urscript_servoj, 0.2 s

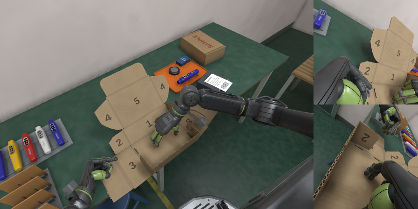R joints 45 18 -56 91 67 -72 -36, 434 32 766, 1 0 -100, 1 100 0, 80, tips 15 -1 125, 24 96 125, 6 92 124, -10 41 64, -21 39 58. L joints -12 38 11 106 94 -50 26, 427 256 825, 11 -94 -33, -97 -17 16, 0, tips 21 -44 80, 17 -47 124, 6 -43 75, -10 -40 66, -22 -39 60. Torso joints 357. Base. Camera 117 237 1445, 56 -30 -77, -50 -87 -3
servoj([0.7904, 0.3103, -0.9734, 1.5843, 1.1777, -1.2628, -0.6247]) # right
rq_move(41) # right
set_thumb([0.015, -0.001, 0.125]) # right
set_index([0.024, 0.096, 0.125]) # right
set_middle([0.006, 0.092, 0.124]) # right
set_ring([-0.010, 0.041, 0.064]) # right
set_little([-0.021, 0.039, 0.058]) # right
servoj([-0.2065, 0.6695, 0.1934, 1.8487, 1.6473, -0.8785, 0.4470]) # left
rq_move(255) # left
set_thumb([0.021, -0.044, 0.080]) # left
set_index([0.017, -0.047, 0.124]) # left
set_middle([0.006, -0.043, 0.075]) # left
set_ring([-0.010, -0.040, 0.066]) # left
set_little([-0.022, -0.039, 0.060]) # left
set_torso([0.357])
set_base([0.000, 0.000, 0.0000])

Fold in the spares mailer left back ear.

servoj([0.7820, 0.3109, -0.9799, 1.5705, 1.1776, -1.2612, -0.6360]) # right
rq_move(34) # right
set_thumb([0.015, -0.002, 0.125]) # right
set_middle([0.007, 0.096, 0.125]) # right
servoj([-0.2052, 0.6697, 0.1927, 1.8481, 1.6472, -0.8785, 0.4473]) # left
set_thumb([0.019, -0.037, 0.107]) # left
set_index([0.017, -0.071, 0.129]) # left
set_middle([0.006, -0.045, 0.095]) # left
set_little([-0.022, -0.038, 0.061]) # left
set_base([0.000, 0.000, -0.0001])
